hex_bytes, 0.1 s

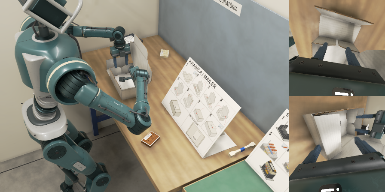R -46 1031 1344, -17 68 71, -37 -72 59, 109. L -131 1058 1535, 1 100 -1, 92 -1 38, 59. Base. Camera 1136, 1 65 76, 100 -1 0

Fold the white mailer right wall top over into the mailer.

80080080080080080003F80080080080080080077B800800800
